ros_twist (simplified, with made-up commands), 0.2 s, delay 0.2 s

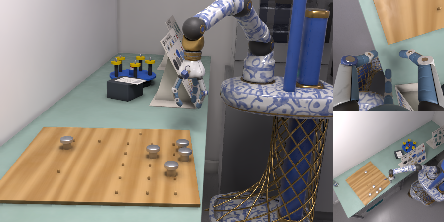R 337 536 113, 0 1 -100, 76 -65 -1, 57, tips 0 -36 147, 31 18 147, -32 18 147. Base. Camera 259 1897 530, 11 -94 -32, -99 -13 2

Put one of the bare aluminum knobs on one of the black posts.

twist: {linear: {x: 0.000, y: 0.000, z: 0.000}, angular: {x: 0.00, y: 0.00, z: 0.00}}
gripper: {position: 0.057}
thumb: {thumb_x: 0.000, thumb_y: 0.000, thumb_z: 0.000}
index: {index_x: 0.000, index_y: 0.000, index_z: 0.000}
middle: {middle_x: 0.000, middle_y: 0.000, middle_z: 0.000}
cmd_vel: {linear: {x: 0.000, y: 0.035}, angular: {z: 0.00}}
